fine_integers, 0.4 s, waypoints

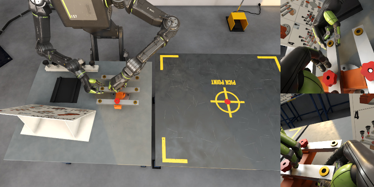R 431 107 81, 2 84 -54, 100 -2 -1, 14, tips 15 25 124, 15 64 125, 6 45 62, -10 43 56, -22 42 51. L 428 213 108, 0 1 -100, -32 95 1, 49, tips 15 -14 124, 24 -78 125, 6 -79 125, -10 -39 64, -21 -39 59. Base. Camera 897 385 965, -45 -4 -89, -5 100 -3
43072,10686,8113,-16417,-15960,-8877,1390,1452,2535,12372,1511,6357,12495,640,4493,6243,-1047,4298,5564,-2183,4153,5117,42806,21316,10806,-5121,30941,171,4915,1517,-1442,12397,2372,-7848,12497,592,-7865,12520,-975,-3939,6448,-2108,-3921,5926,0,0,0

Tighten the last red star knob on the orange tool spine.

43078,10717,8118,-16419,-15952,-8874,26,1950,6146,10887,2145,3370,11108,635,4502,6245,-1070,4329,5516,-2092,4058,5194,42618,21279,10618,-14899,27676,60,4909,1502,-1415,12404,2371,-7853,12494,591,-7871,12516,-977,-3992,6543,-2075,-3925,5949,0,8,0
